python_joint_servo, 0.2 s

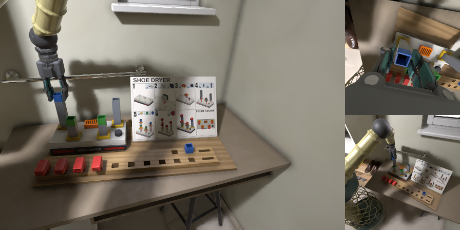R joints 125 1 43 100 -52 -47 40, 682 121 232, 1 0 -100, 48 -88 0, 40. Torso joints 711. Camera 72 -561 633, 83 24 -51, 32 -95 6
arm.servo_j([2.178, 0.021, 0.752, 1.747, -0.910, -0.814, 0.690])
arm.gripper.move(0.040)
torso.move(0.711)

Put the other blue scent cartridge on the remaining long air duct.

arm.servo_j([2.198, 0.030, 0.763, 1.749, -0.892, -0.833, 0.678])
